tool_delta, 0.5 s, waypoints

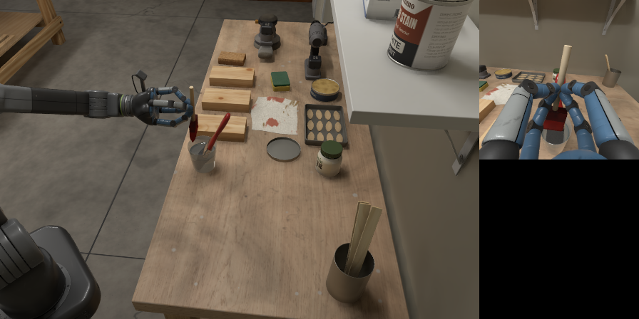R -141 602 816, 100 1 -5, -5 66 -75, 4, tips 0 -10 143, 11 4 144, 1 11 144, -11 -4 144. Camera 821, -1 70 71, 100 1 0

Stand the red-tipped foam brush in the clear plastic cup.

R495503493503507506496t500515491i475496482m499475483r524504483
